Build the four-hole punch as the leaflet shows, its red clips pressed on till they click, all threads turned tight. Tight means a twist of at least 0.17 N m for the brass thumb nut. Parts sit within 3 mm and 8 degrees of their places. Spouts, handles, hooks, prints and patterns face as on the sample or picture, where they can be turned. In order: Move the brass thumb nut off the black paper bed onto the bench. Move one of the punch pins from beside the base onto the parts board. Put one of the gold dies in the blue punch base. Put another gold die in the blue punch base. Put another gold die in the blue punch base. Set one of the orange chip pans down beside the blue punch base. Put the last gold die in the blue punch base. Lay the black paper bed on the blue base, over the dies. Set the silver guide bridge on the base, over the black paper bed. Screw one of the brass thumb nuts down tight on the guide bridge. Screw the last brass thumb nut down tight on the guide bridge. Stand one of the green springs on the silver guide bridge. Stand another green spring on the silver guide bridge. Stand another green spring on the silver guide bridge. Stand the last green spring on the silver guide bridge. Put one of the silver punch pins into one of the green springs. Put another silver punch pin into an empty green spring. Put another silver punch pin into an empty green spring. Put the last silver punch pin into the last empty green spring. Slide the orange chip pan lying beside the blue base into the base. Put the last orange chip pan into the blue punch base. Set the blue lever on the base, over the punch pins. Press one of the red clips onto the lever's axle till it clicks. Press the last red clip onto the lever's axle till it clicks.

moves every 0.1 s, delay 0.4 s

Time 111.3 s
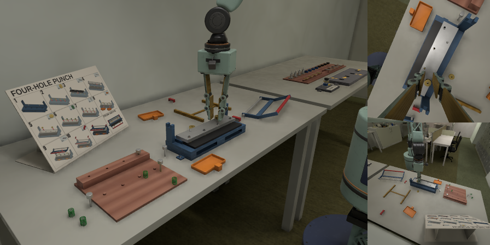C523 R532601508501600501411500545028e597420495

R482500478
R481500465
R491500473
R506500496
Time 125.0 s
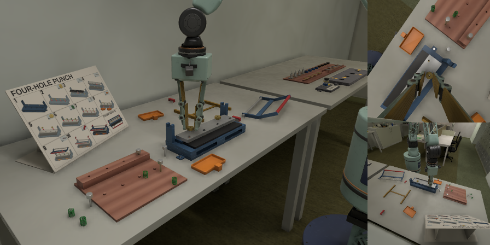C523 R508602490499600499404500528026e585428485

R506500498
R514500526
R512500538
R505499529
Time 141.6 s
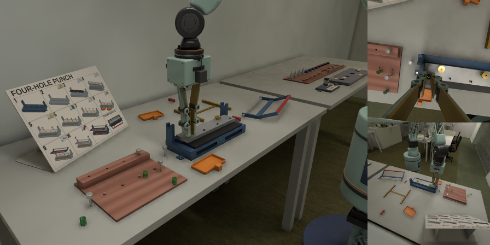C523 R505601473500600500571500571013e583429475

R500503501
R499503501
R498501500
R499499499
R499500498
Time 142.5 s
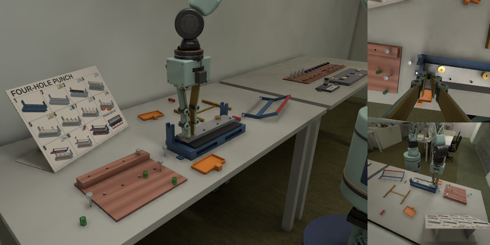C523 R505602473500600500571500571013e583429475

R500500500500501500509
R500500500500503500500
R500499500
R500498500
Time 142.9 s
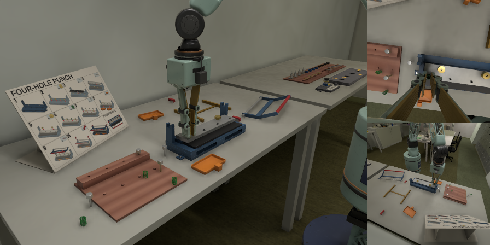C523 R505602473500600500571500571013e583429475

R500493500
R500489499
R498486497500498500500
R494487493500496500500
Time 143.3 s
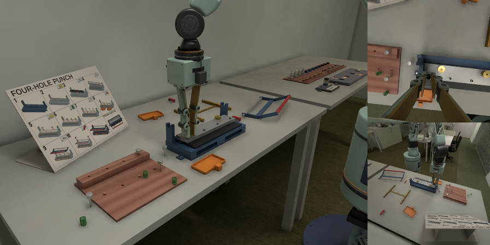C523 R505602473500600500573500569022e583429475

R485490481500492499500
R476495468500488499506
R467503457500485500500
R463508452500483501500
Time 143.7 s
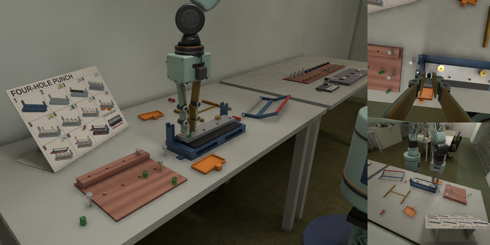C523 R504597472499600500571501570023e586427474

R461512450500482501500
R462513450499483501500
R465514453499484501500
R468515458499485502500
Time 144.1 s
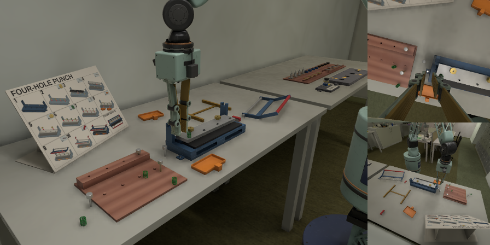C523 R493596458501600500557500582029e578434465

R476515469498488502500
R485514481498492502500
R493512492
R498510497
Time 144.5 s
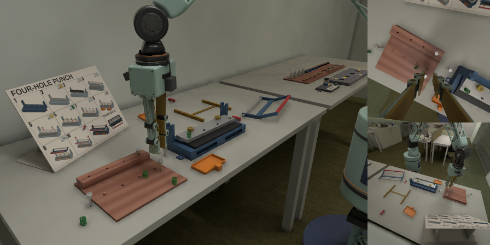C523 R477601438502600501536498593028e568447453

R500506500
hold
hold
hold
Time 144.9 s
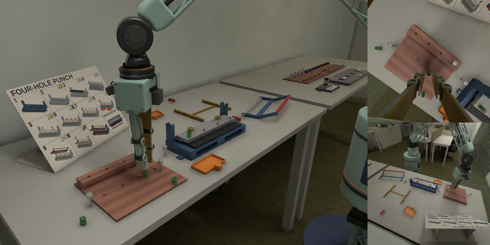C523 R472607430501600500526499596028e564452450

R500504501
R500508501500501500500
R500512501500502500500
R500513500
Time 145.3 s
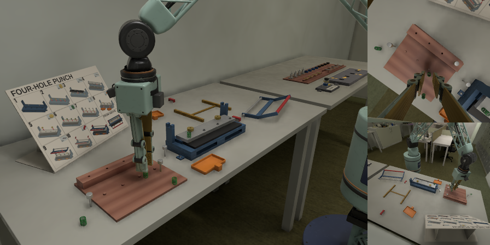C523 R472607430500600500526500596028e564452450

R500512500
R500509500500500500483
R500505500500499500500
R500502500500497500500
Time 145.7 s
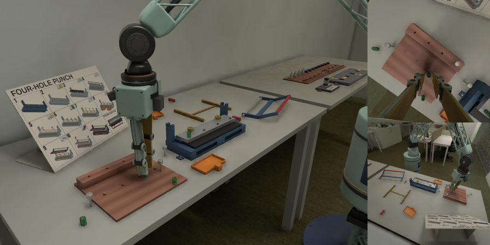C523 R472611431500600500528500596028e562454450

hold
hold
hold
hold
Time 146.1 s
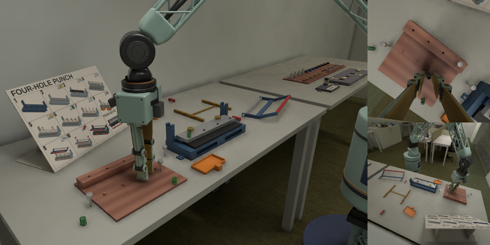C523 R472614431500600500527500596021e561456450

R500495500
R500489500
R500485501500501500500
R502483503500503500500
R509476511500505500500
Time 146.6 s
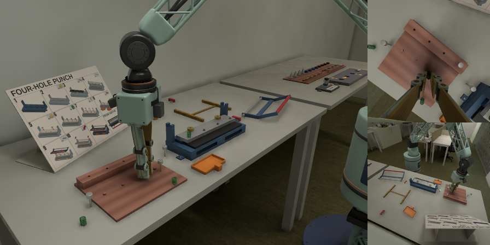C523 R472614431500600500526500597014e562455450

R517469521500507500500
R527471533500510500500
R535479542500511499500
R539486547500511499500
